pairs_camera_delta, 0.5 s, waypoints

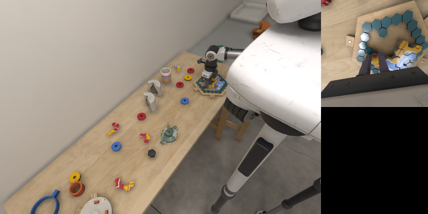R 300 -142 1109, 10 66 75, 63 -62 47, 21. Base. Camera 1662, -9 -65 -75

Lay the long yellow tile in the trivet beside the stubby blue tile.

position x=+0 y=+3 z=+4 rotation rx=+0.5 ry=+0.3 rz=+0.3 grip=+14 | base forward=-1 left=+0 turn_left=+0.0
